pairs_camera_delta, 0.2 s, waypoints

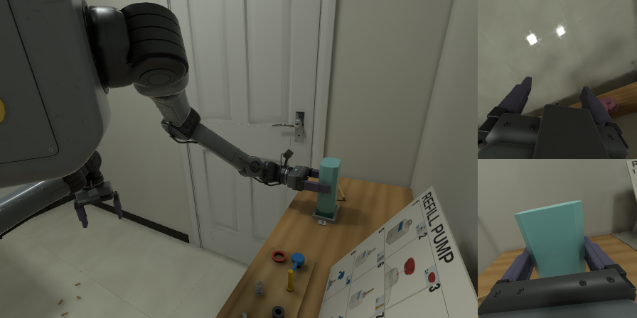R 291 75 770, 87 13 -48, -49 33 -80, 85. L -460 201 797, 5 93 36, 92 -18 34, 94. Base. Camera 479, -5 -93 -36

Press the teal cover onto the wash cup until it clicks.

R: position x=+0 y=+10 z=+5 rotation rx=+0.7 ry=-0.4 rz=+0.1 grip=-15 | L: position x=-1 y=+0 z=-1 | base forward=+0 left=+0 turn_left=+0.0
